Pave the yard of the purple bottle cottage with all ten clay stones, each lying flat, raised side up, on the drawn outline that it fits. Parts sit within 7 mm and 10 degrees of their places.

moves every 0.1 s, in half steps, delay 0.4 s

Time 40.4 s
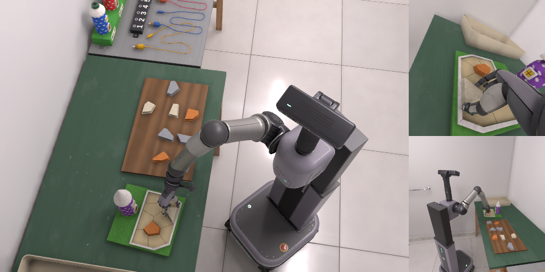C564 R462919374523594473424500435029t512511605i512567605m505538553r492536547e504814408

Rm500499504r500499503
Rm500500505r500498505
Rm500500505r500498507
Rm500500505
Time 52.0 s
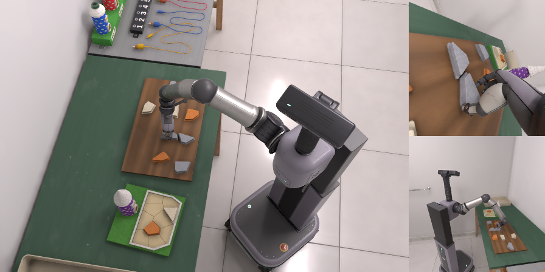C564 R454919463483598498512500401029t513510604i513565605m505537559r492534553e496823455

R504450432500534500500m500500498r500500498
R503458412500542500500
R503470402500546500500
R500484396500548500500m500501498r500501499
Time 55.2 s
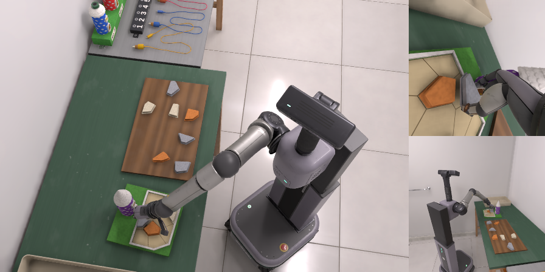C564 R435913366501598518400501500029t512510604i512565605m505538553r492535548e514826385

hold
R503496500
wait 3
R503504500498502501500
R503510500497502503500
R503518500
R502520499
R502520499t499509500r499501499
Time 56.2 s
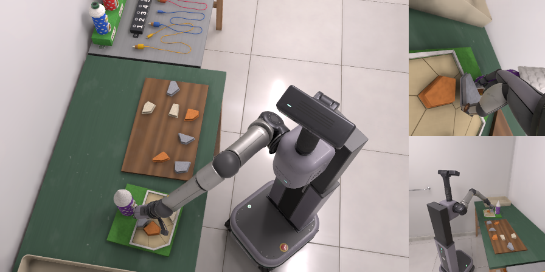C564 R435913366501598518400501500029t512510604i512565605m505538553r492535548e514826385

R502516499
R502512499
R502508499
hold
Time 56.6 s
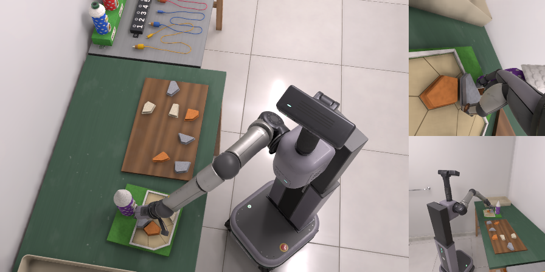C564 R435916366500599517400500501029t512510604i512565605m505538553r492535548e514828384

R500502500
hold
hold
hold
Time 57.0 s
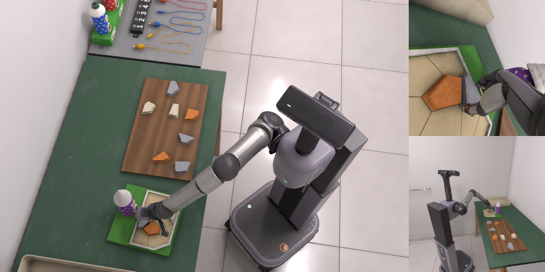C564 R435918366500599516400500501029t511510605i512565605m505538553r491536547e513830384

Rt502509499
hold
hold
Rt500505500i501496500
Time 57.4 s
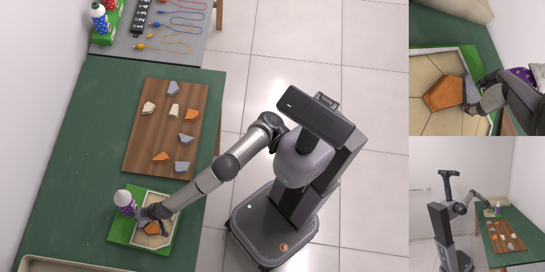C564 R435919366500599517400500501029t511510605i512565605m505538553r491536547e513830384

Rt499500500i500499500
Rt499498500i500501500
Rt500497500i500503500
Rt500497500i500503500
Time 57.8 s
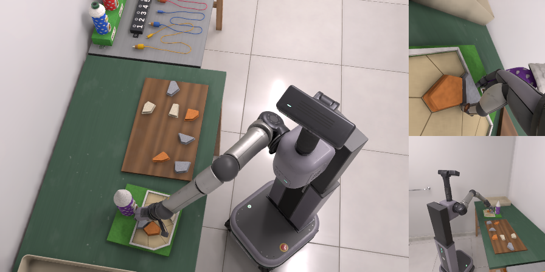C564 R435919366500599517400500501029t512510604i512565605m505538553r491536547e513830384

hold
Rt500501500i500503500m500499504r500499503
Rt501501500m500499506r500499504
Rm500499506r500499504
Rt501501500m500500505r501499505
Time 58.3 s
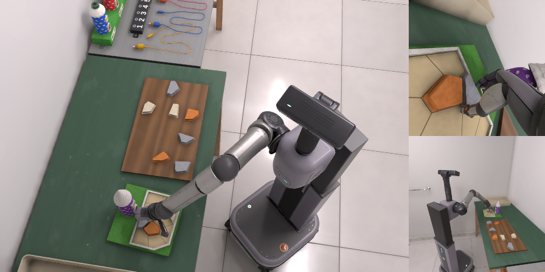C564 R435919366500599517400500501034t511506605i512568605m505538553r491536547e513830384

R503494500m500500504
R503488500r500499504
R503484500r500499502e495486512
Re483482524
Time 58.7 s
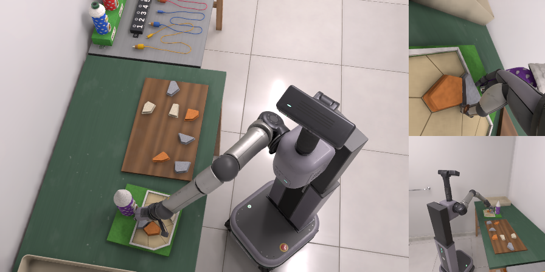C564 R435919366500599517400500501034t512507605i512570605m505537559r491535551e513830384

Re473484533
Re466486538
Re465488542
Re461492547
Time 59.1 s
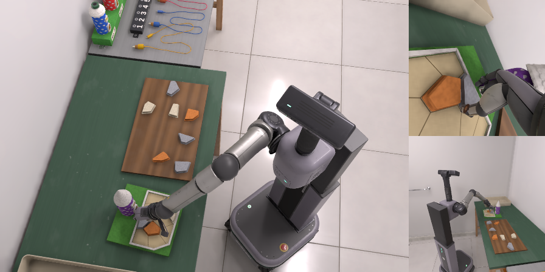C564 R435918365500599517400500501034t512507605i512570605m505537562r492534555e513829384

Re460496549
Re458500553
Re456504560
R502498499e454510564
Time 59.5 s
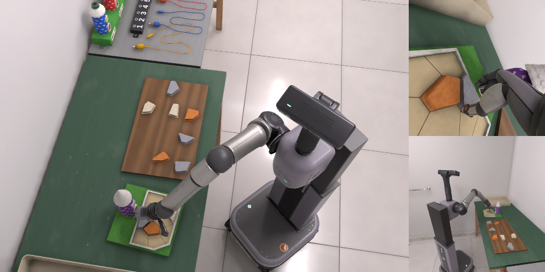C564 R435917366500599517400500501034t512507605i512570605m505537562r492534555e508827390

Re454518564
Re454526566
Re457532564
Re459538564
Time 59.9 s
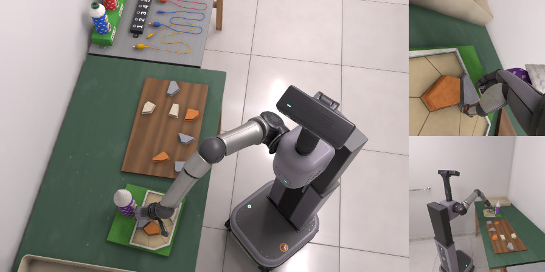C564 R435917366500599517400500501034t512507605i512570605m505537562r492534555e502826398

Re463546562
Re466552559
R503496500e470556558
Re474560550
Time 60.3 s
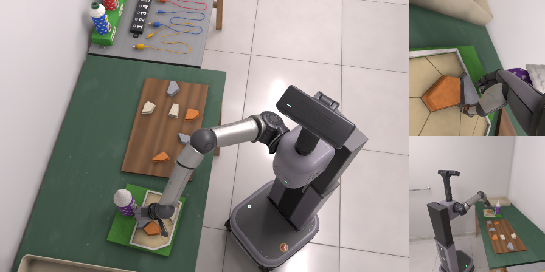C564 R435917365500599517400500501034t512507605i512570605m505537562r492534555e494830408

Re479562543
Re482568538
R502498499e488568536
Re491568530
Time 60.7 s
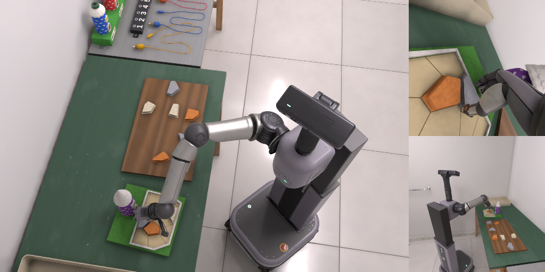C564 R435917365500599517400500501034t512507605i512570605m505537562r492534555e489838418

Rt500499500i500501500
R504486505498502501500t500496500i500505500
R508470509498504501500
R518458529496512501500
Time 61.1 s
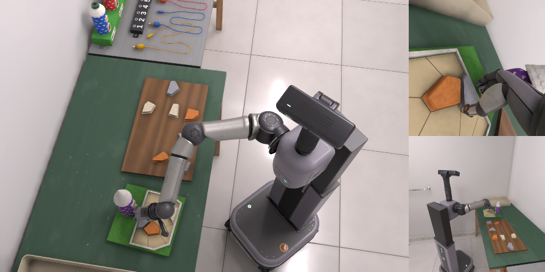C564 R435917365500599517400500501034t512507605i512570605m505537562r492534555e485848425

R534450555493524501500t501499500e496512568
R550454583488536502500e500518595
R561462610486544501500e508516617
R566472625485546504500e516502621
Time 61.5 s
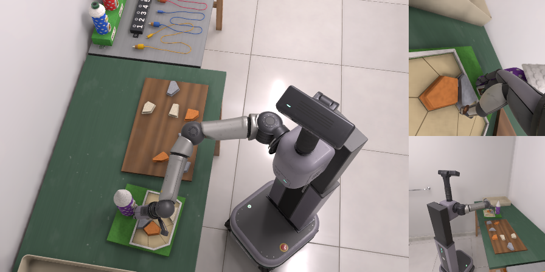C564 R435915366500599516400500503039t512504605i512575605m505537562r492534555e485853428

R569484632485548504500e526498623
R569492632485550504500e535500621
R568496633487550506500e542504618
R566498635487550506500e554506616
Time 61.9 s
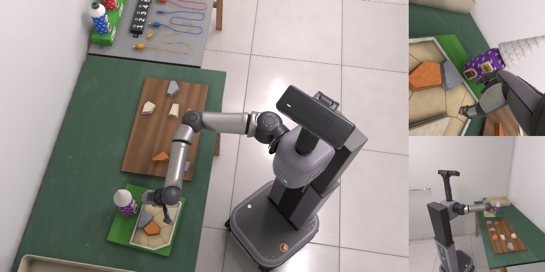C564 R442908380502600509402500522040t513504605i512575605m505537562r492534555e485854441

R565500636488550507500e564508616
R562500636486550509500
R560500637488550510500
R556500638489550509500
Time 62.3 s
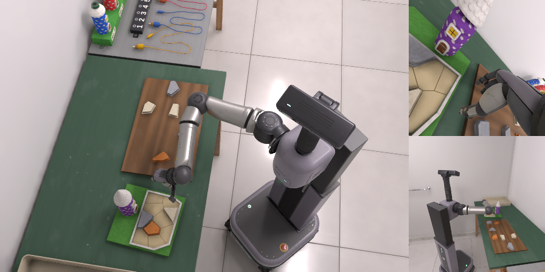C564 R453907401500600500412499547040t513504605i512575605m505537562r492534555e490854461

R553500637490550510500
R550500637492548512500
R549500636492548512500
R547500637493548514500e629498570
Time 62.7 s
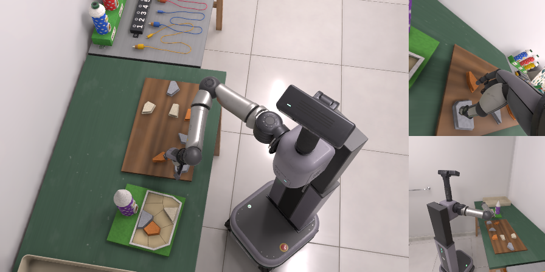C564 R462907423493600493428500569040t513504605i512575605m505537562r492534555e501855480

R545500637493550514500e636498559
R541502639494550515500e635492545
R539506639497550515500e629494531
R533514636497548515500e620496521
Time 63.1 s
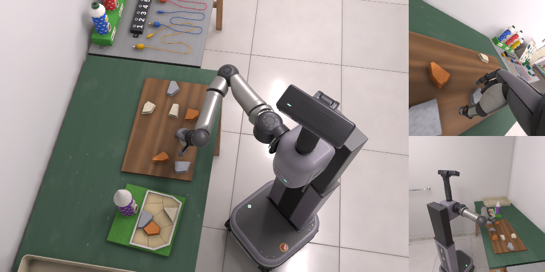C564 R470907446485598491450500586040t513504605i512575605m505537562r492534555e519857495

R530522628499546514500
R525528606500540513500
R516530577500530510500e542490501
R511528545501520507500
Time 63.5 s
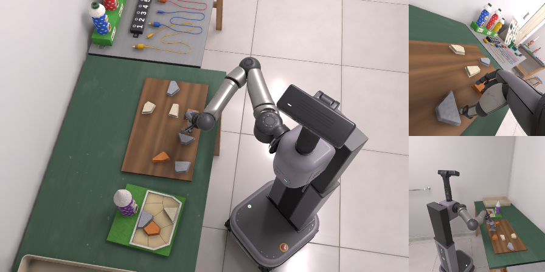C564 R476908469474596493475500597040t513504605i512575605m505537562r492534555e541856503

R504522520
R502514506
hold
hold
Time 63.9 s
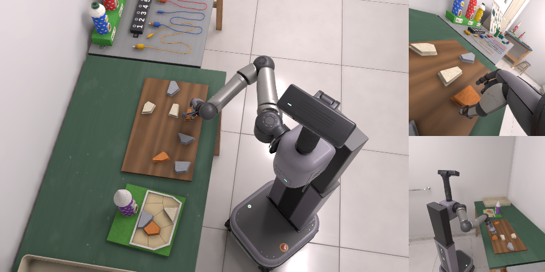C564 R479912486466594499496500600040t513504605i512575605m505537562r492534555e555856505

hold
hold
hold
hold
